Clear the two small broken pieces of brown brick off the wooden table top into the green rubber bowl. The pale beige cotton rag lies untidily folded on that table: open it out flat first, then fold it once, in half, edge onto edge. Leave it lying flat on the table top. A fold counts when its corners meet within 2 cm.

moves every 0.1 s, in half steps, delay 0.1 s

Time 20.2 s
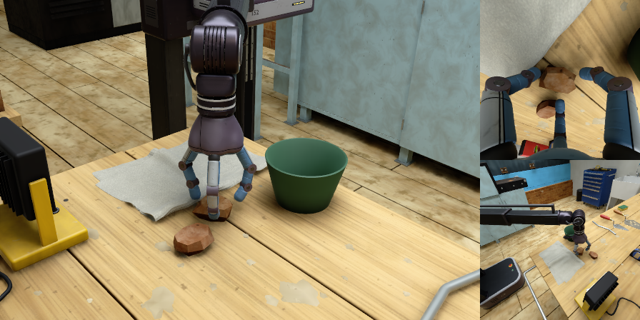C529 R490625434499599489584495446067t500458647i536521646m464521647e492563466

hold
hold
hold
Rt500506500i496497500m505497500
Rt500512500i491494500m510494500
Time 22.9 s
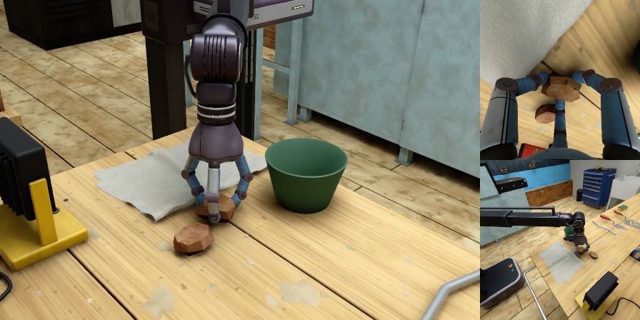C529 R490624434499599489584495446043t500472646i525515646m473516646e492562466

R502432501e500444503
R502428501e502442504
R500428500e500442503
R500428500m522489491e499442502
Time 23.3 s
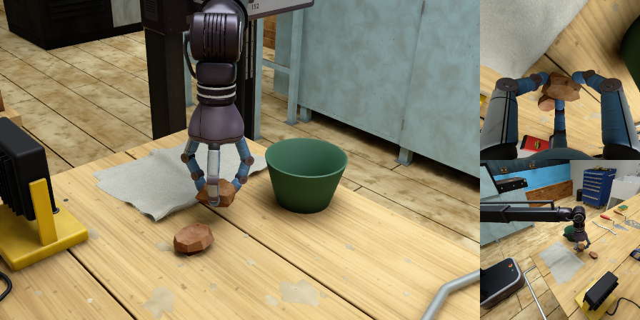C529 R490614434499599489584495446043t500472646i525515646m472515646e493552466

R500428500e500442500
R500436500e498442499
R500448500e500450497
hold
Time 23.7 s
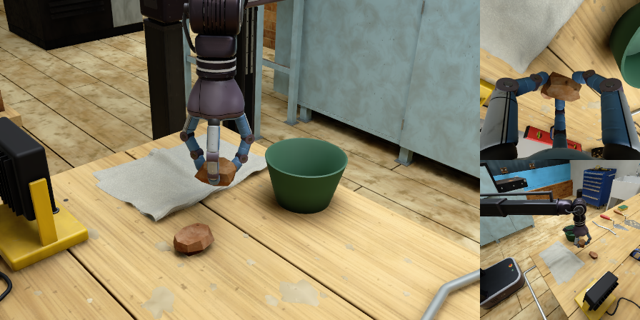C529 R490605434499599489584495446043t500472646i525515646m473516646e493543466

hold
Rm522490491
hold
hold
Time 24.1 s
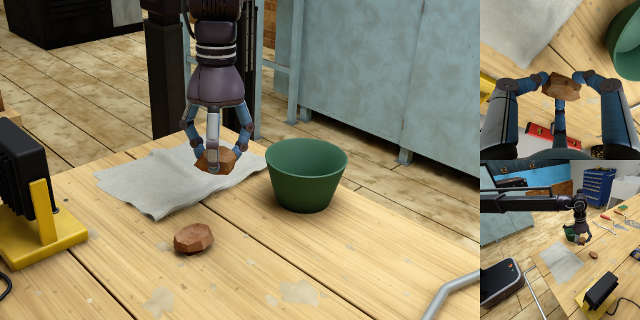C529 R490602434499599489584495446043t500472646i525515646m473516646e492541466

R522500507
R546500515503500500500
R577502524506500499500i481494493
R595502530508500499500
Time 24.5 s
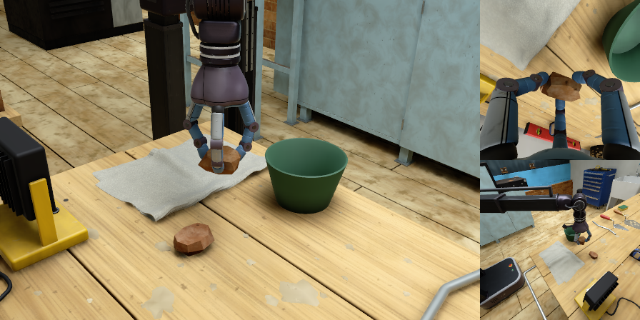C529 R496602436499600491584495446043t500472646i525515646m473516646e498541467

R607502534510500500500
R611500535510500500500m522491491
R613500536510500500500
R608500535508500499500
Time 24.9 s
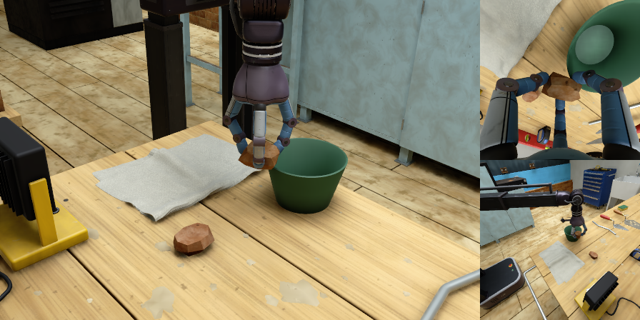C529 R512603441499600496584498446043t500472646i525516646m473516646e514541470

R590500530507500498500
R569500521506500499500
R540500513
hold
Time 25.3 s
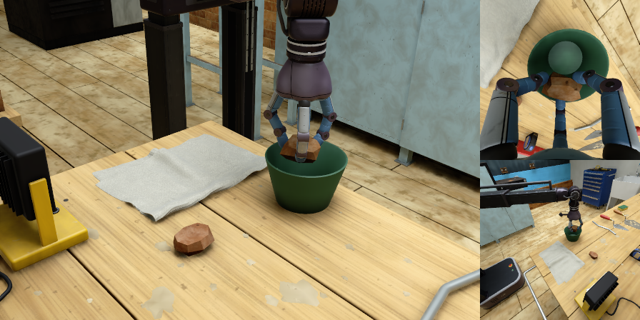C529 R527602446500600500584500446043t500473645i525516646m473517646e526541472

hold
hold
Rt499511496m522491491
R500510500e500512500
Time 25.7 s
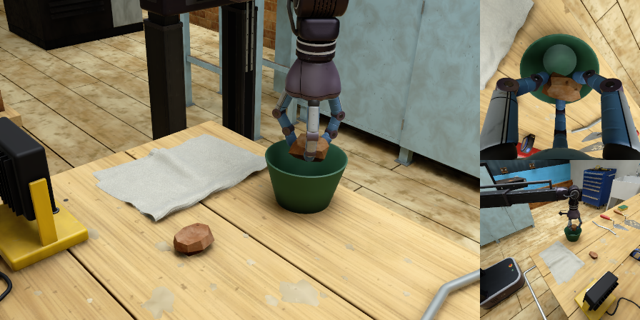C529 R528602447500600500584500446043t500473645i525516646m473517646e526541472

R500526500e500528500
R500546500e500542500
R500558500e500554500
R500560500e500558500
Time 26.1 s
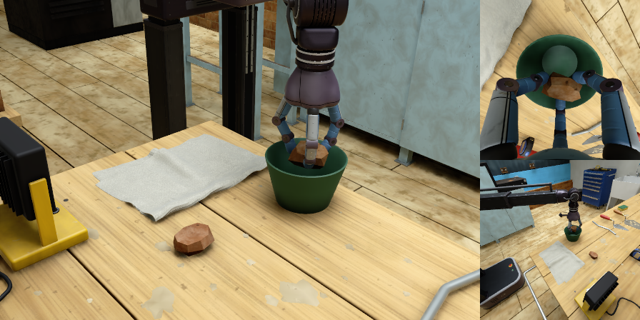C529 R528608447500600500584500446043t500473646i525516646m473517646e526547472

R500550500e500552500
R500532500e500534500
hold
hold
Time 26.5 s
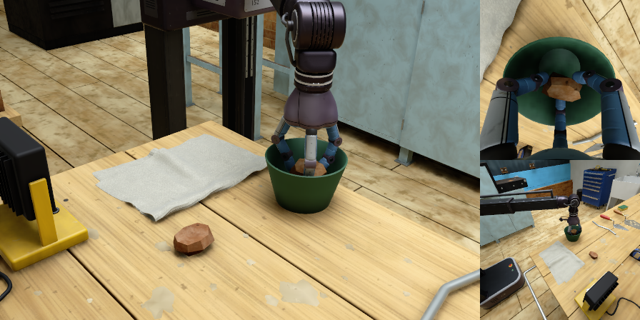C529 R528615447500600500584500446043t500473646i525516646m473517646e526553472

hold
R500500500t499509497i484494494m519492493
Rt500504499i493498498m508497498
Rt500499500i500500501m499500500
Rt500499500i501500500m499500500
Rt500498500i501501500m499501500
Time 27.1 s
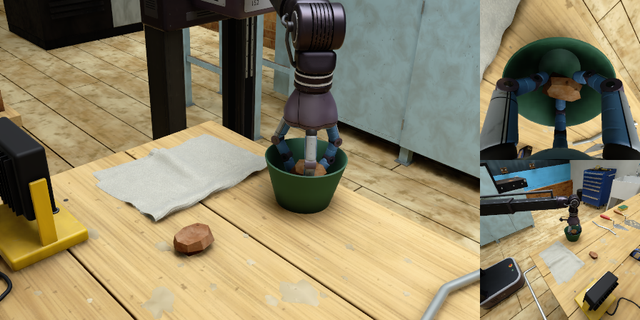C529 R528615447500600500584500446046t500471646i527516647m471517647e526553472

Rt500495500i503502500m497502500
Rt500494501i504502500m498501500
Rm498500500
hold
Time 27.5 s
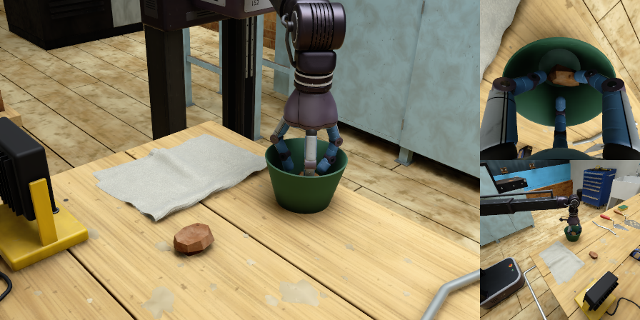C529 R528615447500600500584500446053t500466646i529518647m470518647e526553472

Rt500498500i501500500
Rt500499500
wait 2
R500498500
R500486500e500486500
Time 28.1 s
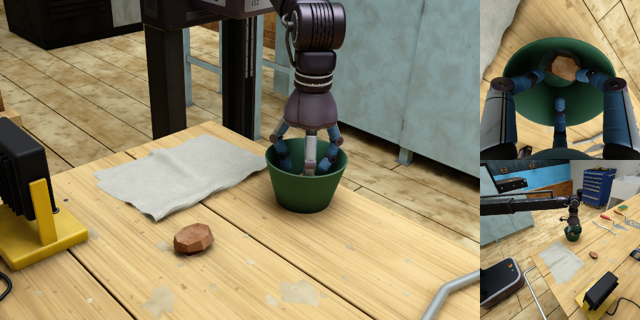C529 R528615447500600500584500446055t500464647i530518646m469518647e526553472

R500468500e500468500
R500450500e500454500
R500440500e500444500
R500442500e500442500
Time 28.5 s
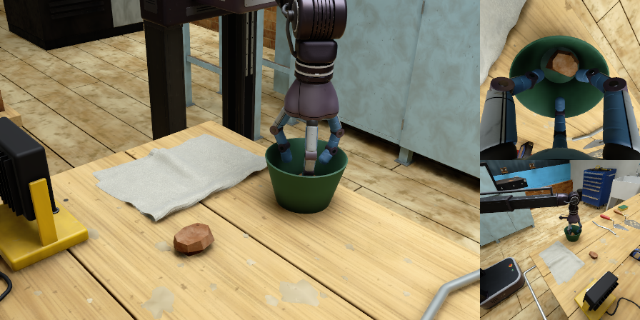C529 R528608447500600500584500446055t500464647i531518646m469518647e526547472

R500454500e500454500
hold
hold
hold
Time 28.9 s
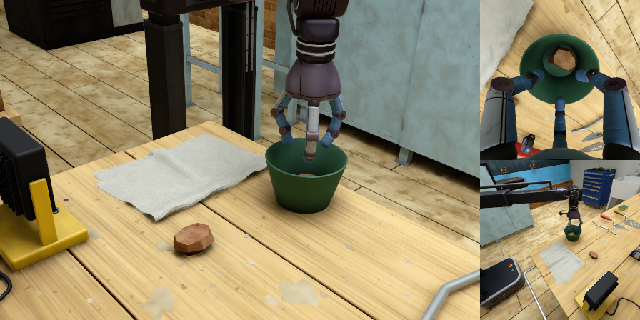C529 R528603447500600500584500446055t500464647i530518646m469518647e526541472

hold
R482500487493500500500t500496500i504502500m497502500
R463500470486500499500t500491500i509505500m492505500
R437498451477498501500t500486500i513507500m488507500
R421494439473498500500t500486500i513507500m487507500
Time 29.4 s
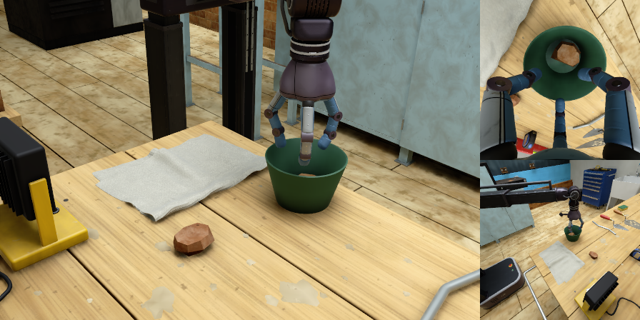C529 R523603443500600494584496446072t500455647i538522647m462522647e521541472

R412490430469496502500
R408488429467498501500
R409486428467498501500
R408482429467498501500
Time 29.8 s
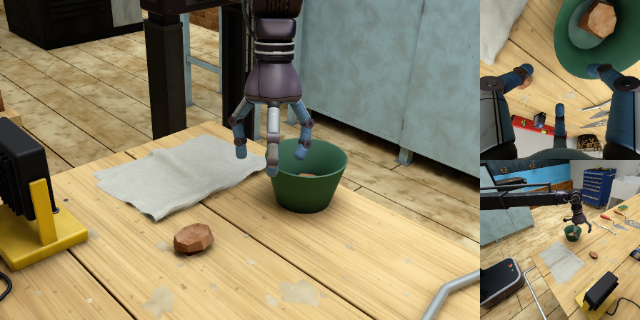C529 R508601430500597476585487449091t500447647i547527647m454527647e508541470

R409478428466498502500
R408474429466498502500
R411472429466498502500
R413470433469498502500
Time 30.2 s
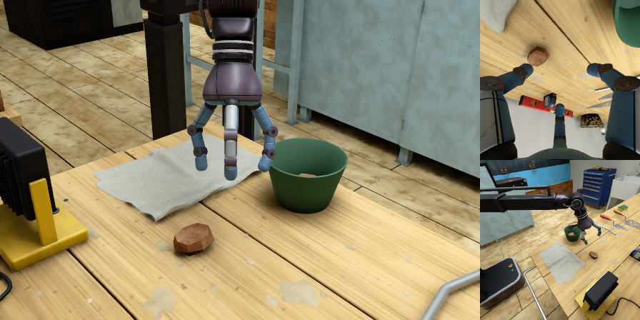C529 R493597418500591458586478453091t500446647i547527647m453527647e495541469

R427474441474498501500
R445478457480498500500
R467486473487498500500
hold
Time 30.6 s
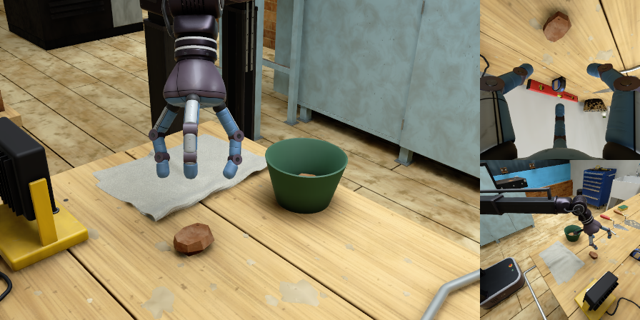C529 R482593409500584446586473458091t500446647i547527647m453527647e485541467

R495498496
hold
hold
R499504502
R499516502e502516501
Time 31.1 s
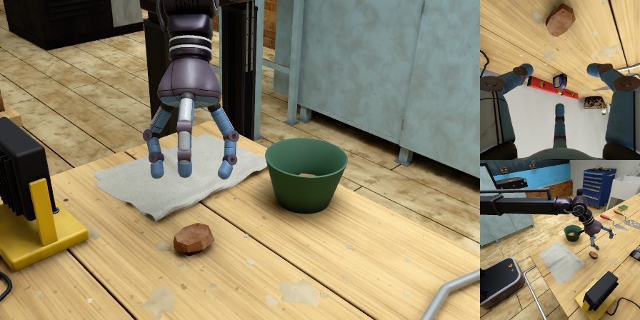C529 R482593408500584446586473458091t500446647i547527647m453527647e484541467

R500534500e503534500
R500552500e502548497
R500568500e503556492
R500570500e502558491
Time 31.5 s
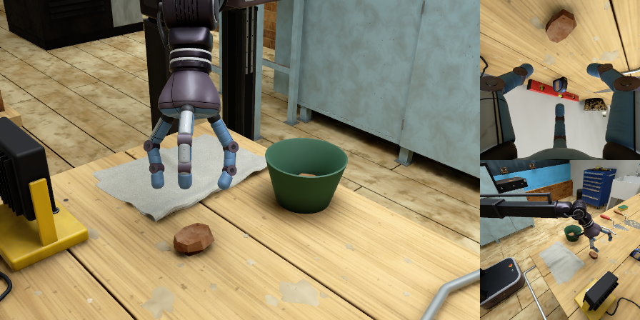C529 R482601409500585447586473457091t500446647i547527647m453527647e484548467

R500568500e502558494
R500566500e502558497
R500562500e502558501
R500552500e502556507
